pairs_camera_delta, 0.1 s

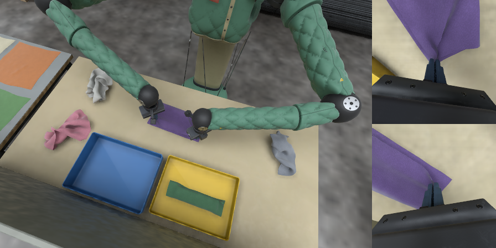R -165 -34 897, -4 40 92, -91 37 -20, 2. L 59 64 862, -4 40 92, 89 -41 21, 2. Base. Camera 847, 4 -39 -92

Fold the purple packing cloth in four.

R: position x=-1 y=+4 z=+6 grip=-2 | L: position x=-1 y=+4 z=+7 rotation rx=+0.0 ry=+0.1 rz=+0.0 grip=-2 | base forward=+0 left=+0 turn_left=+0.0
